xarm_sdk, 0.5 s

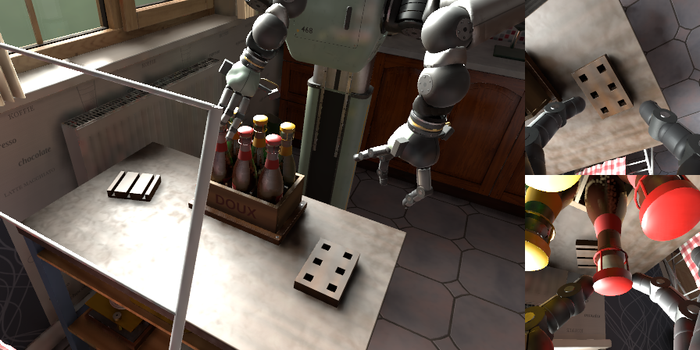R 505 -108 275, 29 -37 -88, 83 56 3, 32, tips 0 -25 145, 23 78 145, 0 24 146, -23 89 140. L 537 336 252, -6 -9 -99, 55 83 -11, 51, tips 0 35 145, 23 -101 131, 0 -33 147, -23 -103 129. Base. Camera 1217 378 702, -73 -37 -57, -48 87 5
right.set_servo_cartesian([505.4, -108.0, 274.5, 178.0, 28.1, 123.0])
right.set_gripper_position(214)
right.move_thumb(0.0, -25.4, 144.5)
right.move_index(23.0, 77.7, 144.6)
right.move_middle(0.0, 24.1, 146.0)
right.move_ring(-23.0, 89.2, 139.9)
left.set_servo_cartesian([537.4, 335.9, 251.8, -173.7, 0.2, 146.3])
left.set_gripper_position(342)
left.move_thumb(0.0, 35.1, 145.2)
left.move_index(23.0, -101.0, 130.6)
left.move_middle(0.0, -33.4, 146.9)
left.move_ring(-23.0, -102.7, 128.9)
base.move(0.0, 0.0, 0.0)

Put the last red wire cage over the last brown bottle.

right.set_servo_cartesian([505.3, -108.4, 266.8, 177.9, 28.1, 123.0])
right.set_gripper_position(113)
right.move_thumb(0.0, -20.4, 143.5)
right.move_index(23.0, 77.8, 144.5)
right.move_middle(0.0, 17.1, 145.0)
right.move_ring(-23.0, 89.4, 140.1)
left.set_servo_cartesian([536.9, 335.8, 252.2, -173.8, 0.2, 146.4])
left.set_gripper_position(345)
left.move_thumb(0.0, 35.2, 145.1)
left.move_index(23.0, -102.9, 128.8)
left.move_middle(0.0, -33.6, 146.9)
left.move_ring(-23.0, -103.1, 128.5)
base.move(0.1, -0.2, 0.0)
